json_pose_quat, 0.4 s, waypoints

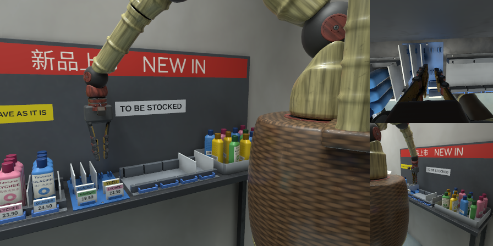R 733 137 113, -1 -1 -100, -42 -91 1, 18. Base. Camera -35 662 368, 58 -80 -16, -81 -59 0
{"arm": {"position": [0.733, 0.137, 0.113], "rotation": [0.005, 0.977, -0.213, -0.004], "gripper": 0.018}, "base": [0.000, 0.000, 0.000]}

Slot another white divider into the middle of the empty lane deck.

{"arm": {"position": [0.751, 0.165, 0.098], "rotation": [0.000, 0.977, -0.213, -0.001]}}
